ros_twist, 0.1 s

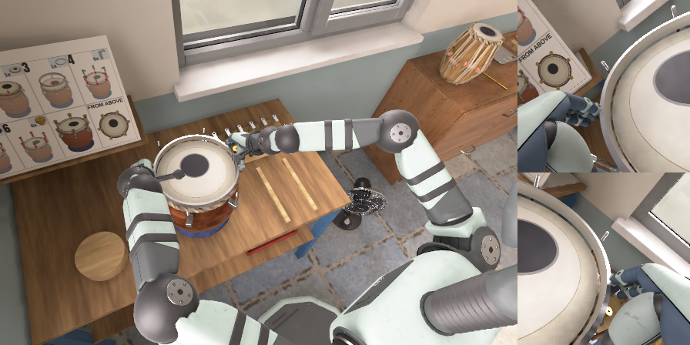R 632 4 262, 4 23 -97, 97 -22 -1, 81, tips 10 -9 102, 18 91 103, 3 90 105, -11 90 102. L 674 231 266, -4 -24 -97, -99 11 1, 81, tips 10 10 102, 18 -83 106, 3 -89 105, -11 -90 102. Base. Camera 215 346 1012, 37 -41 -83, -60 -79 13

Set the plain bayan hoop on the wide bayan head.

right_twist: {linear: {x: 0.003, y: -0.002, z: -0.023}, angular: {x: 0.00, y: 0.00, z: 0.00}}
right_gripper: {position: 0.081}
right_thumb: {thumb_x: 0.000, thumb_y: 0.000, thumb_z: 0.000}
right_index: {index_x: 0.000, index_y: 0.000, index_z: 0.000}
right_middle: {middle_x: 0.000, middle_y: 0.000, middle_z: 0.000}
right_ring: {ring_x: 0.000, ring_y: 0.000, ring_z: 0.000}
left_twist: {linear: {x: 0.005, y: 0.006, z: -0.020}, angular: {x: 0.00, y: 0.00, z: 0.00}}
left_gripper: {position: 0.069}
left_thumb: {thumb_x: 0.000, thumb_y: 0.000, thumb_z: 0.000}
left_index: {index_x: 0.000, index_y: 0.000, index_z: 0.000}
left_middle: {middle_x: 0.000, middle_y: 0.000, middle_z: 0.000}
left_ring: {ring_x: 0.000, ring_y: 0.000, ring_z: 0.000}
cmd_vel: {linear: {x: 0.000, y: 0.000}, angular: {z: 0.00}}
